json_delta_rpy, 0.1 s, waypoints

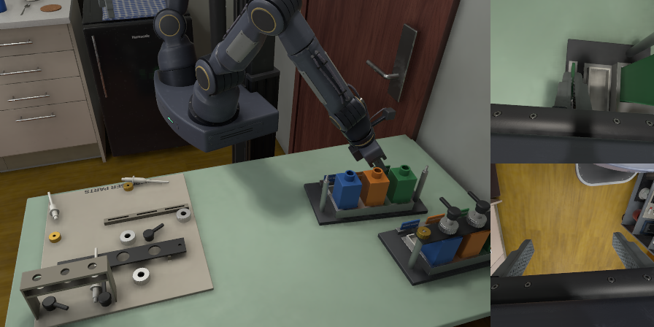R 250 -279 305, 0 0 -100, 0 100 0, 110. L -244 578 55, -54 19 -82, 32 95 0, 3. Base. Camera 510 1196 775, -37 -69 -62, -88 47 1

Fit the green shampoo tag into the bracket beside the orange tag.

{"left": {"position": {"x": -0.6, "y": 0.6, "z": -6.6}, "grip": 0.00}, "base": {"forward": 0.1, "left": -0.2, "turn_left": -0.1}}
